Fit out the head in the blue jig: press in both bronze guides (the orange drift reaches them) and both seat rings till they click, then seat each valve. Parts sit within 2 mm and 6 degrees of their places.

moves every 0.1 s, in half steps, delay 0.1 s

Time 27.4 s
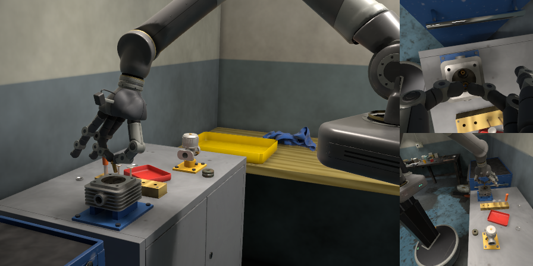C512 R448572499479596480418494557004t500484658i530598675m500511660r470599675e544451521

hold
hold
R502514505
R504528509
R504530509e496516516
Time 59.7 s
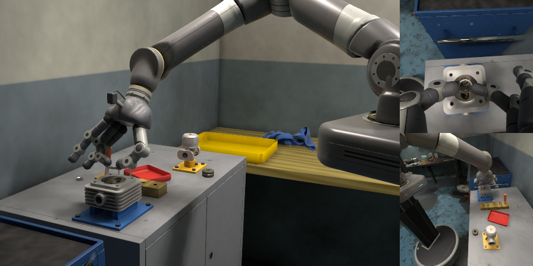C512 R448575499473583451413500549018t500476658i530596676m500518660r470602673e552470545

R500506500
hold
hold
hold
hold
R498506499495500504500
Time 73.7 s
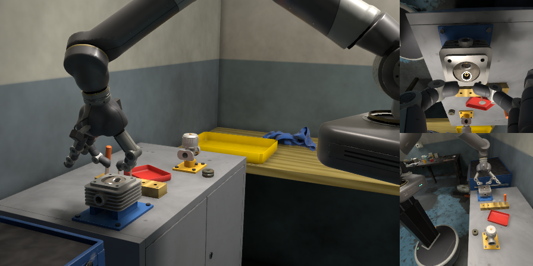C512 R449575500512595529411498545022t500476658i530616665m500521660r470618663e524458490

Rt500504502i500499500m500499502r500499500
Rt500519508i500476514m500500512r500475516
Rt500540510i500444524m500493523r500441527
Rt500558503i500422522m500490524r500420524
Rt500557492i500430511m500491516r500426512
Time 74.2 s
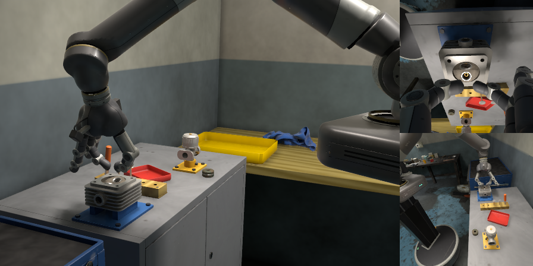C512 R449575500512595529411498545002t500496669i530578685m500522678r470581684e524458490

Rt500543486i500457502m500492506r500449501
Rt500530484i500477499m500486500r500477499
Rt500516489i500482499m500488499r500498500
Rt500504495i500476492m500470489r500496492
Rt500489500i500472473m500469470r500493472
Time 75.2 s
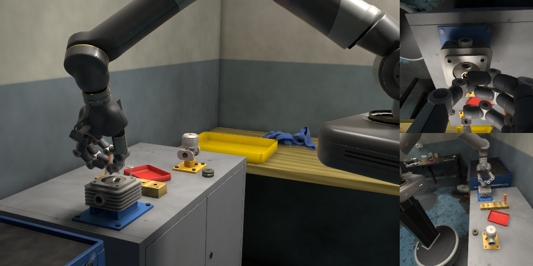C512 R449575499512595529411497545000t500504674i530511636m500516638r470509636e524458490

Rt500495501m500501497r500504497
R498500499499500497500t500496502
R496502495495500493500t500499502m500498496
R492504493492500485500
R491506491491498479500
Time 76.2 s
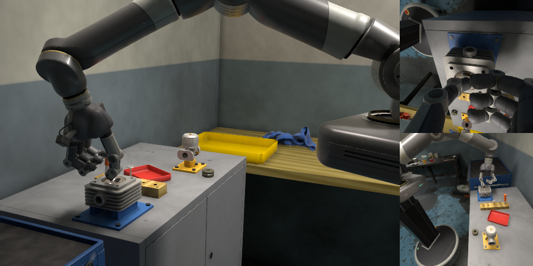C512 R446578496531593520412520544000t500499675i530514633m500516633r470514633e515475488

R498516495m500499500
R497514496
R498520495
R497524494
R497530494
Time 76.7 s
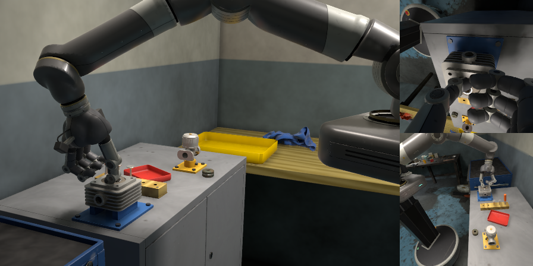C512 R446580495531593521412519544000t500500676i530514633m500515633r470514633e514476487

R495532493
hold
Rt500501500
R498532492
hold
R497530494495498502500t500502500e499508518
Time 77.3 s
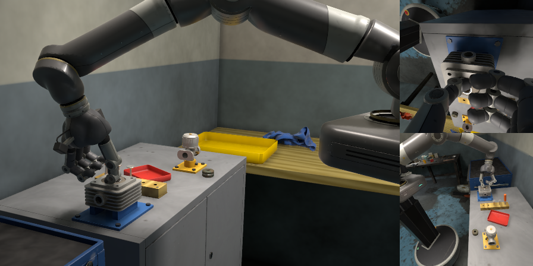C512 R446580495531593521413519545000t500499676i530514633m500515633r470514633e514477487

R498526495489498503500
R501518498481498506500
R501508503474498511500
R502498505470500513500
R502488508467500514500
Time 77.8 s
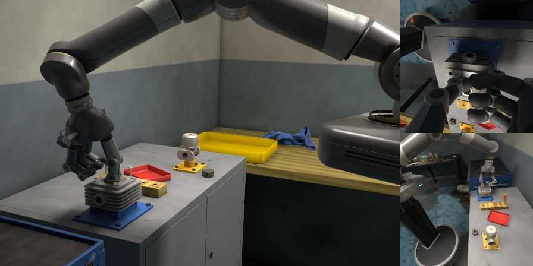C512 R446580496526596507411521541000t500500676i530514633m500515633r470514633e519472498

R505482512467500514500
R507480517467500514500
R509486521467500514500t500499500
R511494526467500514500
R512498525471500512500
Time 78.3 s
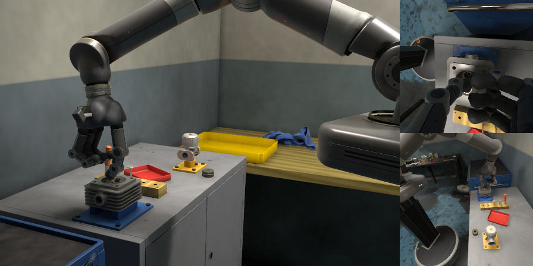C512 R447576499514597478408521534000t500501676i530514633m500515633r470514633e529468517

R510502519477502508500
R507510513485502506500
R504520509494500503500
R503520506
R503518506
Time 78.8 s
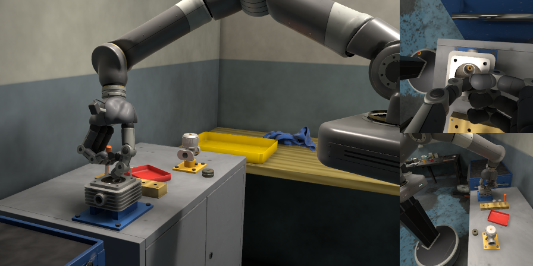C512 R449579503508593464407520531000t500500676i530514633m500515633r470514633e532470526

R502514505
R502518508
R502524508
R501528510t500500501
R503530511
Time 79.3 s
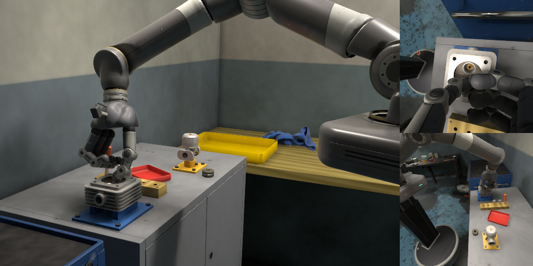C512 R450580503507593463407520531000t500500675i530514633m500515633r470514633e532471526

hold
Rt500499502
hold
Rt500499503
R500522509
R498508504
R496492498
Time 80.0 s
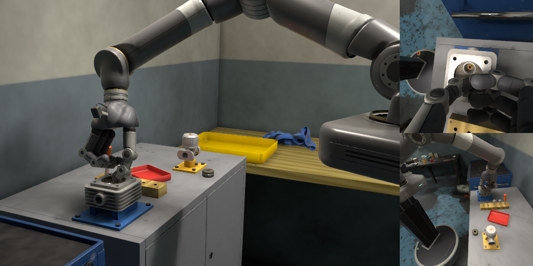C512 R450580503507593463407520531000t500500676i530514633m500515633r470514633e532471526

R496470491t500499502
R497454485
R497454485t500500499
R496470491t500501498
hold
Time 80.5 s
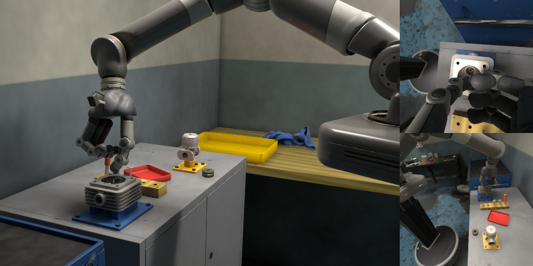C512 R448571501507593464407519532000t500500677i530514633m500515633r470514633e533466523

R500498500
hold
hold
Rt500495502i500502506m500501505r500502505
Rt500473508i500520529m500511525r500520529
Rt500444509i500560543m500540544r500560543
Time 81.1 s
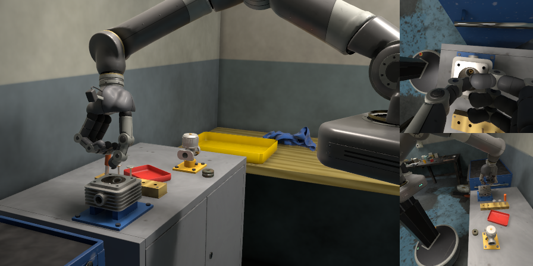C512 R448570501508593464407520532000t500495678i530517641m500516640r470517641e533466523

Rt500423502i500597523m500560541r500597523
Rt500431495i500583504m500564521r500583504
Rt500452491i500552486r500552486
Rt500473491i500520489m500520497r500520489
Ri500511492r500511492
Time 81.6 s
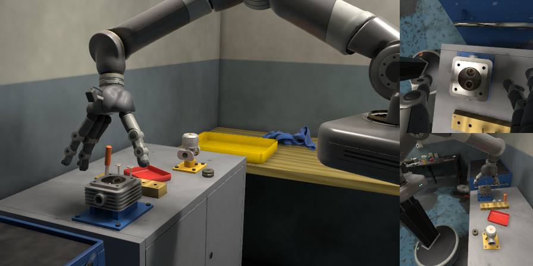C512 R448570501508593464407520532152t500413679i530616663m500588679r470616663e533466523

Ri500508493r500508494
R501494507502498501500t500506499i500505496m500492500r500505496
R501482519503492504500t500511499m500487500
R503478536505486507500t500511500m500488500
R505486553509480509500t500510499m500489499e516492513
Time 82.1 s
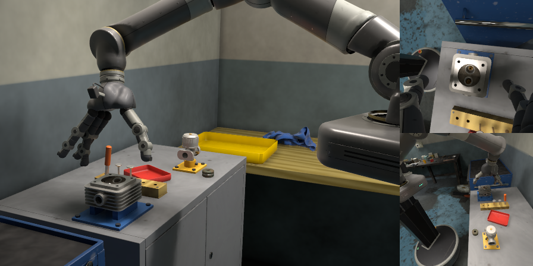C512 R449567505507594467405516526137t500418676i530625657m500578678r470624657e535464523

R506496560513476509500t500508500m500489500e513496514
R504502559515472510500t500507500m500488500
R504504552515470510500t500506500m500487500
R504506548515468510500t500507499m500488500
R504510548515468510500t500507499m500488500
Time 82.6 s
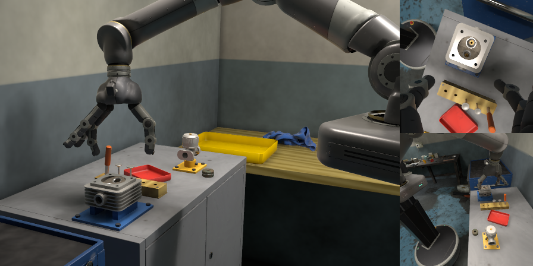C512 R450568521504598481400504500110t500428676i530625657m500561678r470624657e538462526

R505512550516470509500t500508499m500488500
R506514551517470507500t500509500m500488499
R505518553515470506500t500509500m500488494
R504520552513474505500t500510500m500488488
R504522548512480504500t500510500m500487484
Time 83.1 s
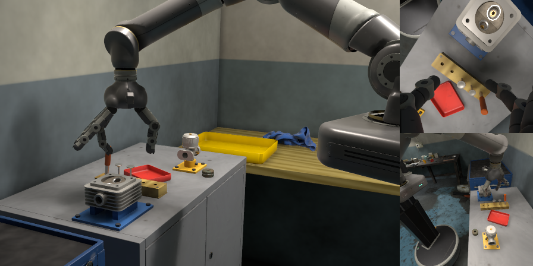C512 R451572536501600495404500472079t500440676i530625657m500542673r470624657e540462528

R502522533508486502500t500510500m500489487
R503520520504490500500t500510499m500489493
R501514512t500512492m500491498
R500508504502498501500t500512488m500495500
R500504500t500513484m500496500
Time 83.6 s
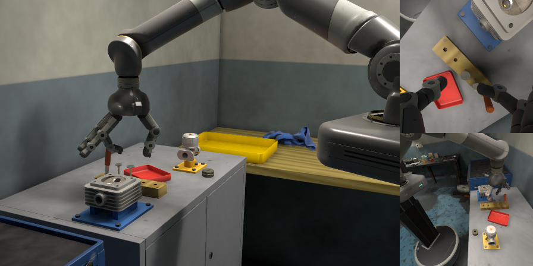C512 R451577541500600499407500464047t500456670i530625657m500527660r470624657e539465530

R500502500502500501500t500512488
Rt500509493
Rt500507497
Rt500505500
Rt500494503m500499499
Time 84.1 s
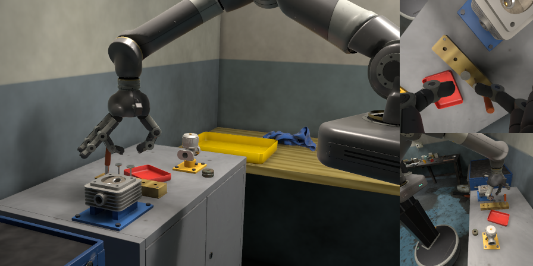C512 R451577541500600500407500464032t500470657i530625657m500525660r470624657e539464529

Rt500503501m500500499
R500508500t500503500m500501500
R503524499m500500501
R501536498m500500501
R501536498
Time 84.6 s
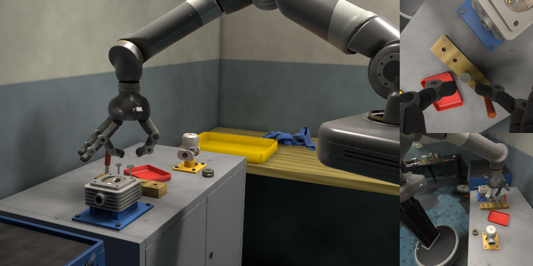C512 R451582541500600500407500464030t500472658i530625657m500525660r470624657e538467530

R500528500
R500520500
R500514500
R500508500
hold
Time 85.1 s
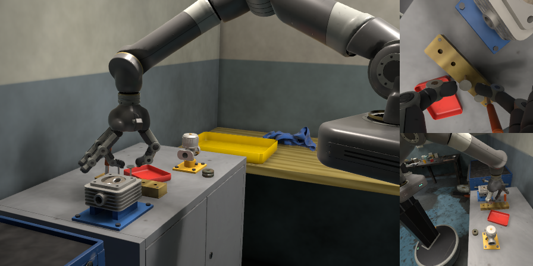C512 R451587541500600500407500464029t500472658i530625657m500525660r470624657e537469531

hold
R500500500t500504500m500496500
Rm500495500
Rt500504500m500495500
Rt500504500m500495500
Rm500495500
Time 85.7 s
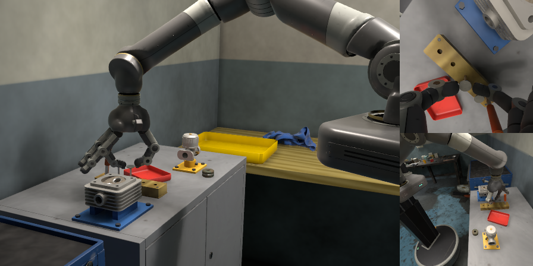C512 R451587541500600500407500464020t500476658i530625657m500520660r470624657e537470531

Rt500504500m500495500
Rt500504499m500495500
Rt500501498m500496498r500499501
Rt500501498i500497502m500496497r500497503
Rt500504498i500496503m500494497r500496503
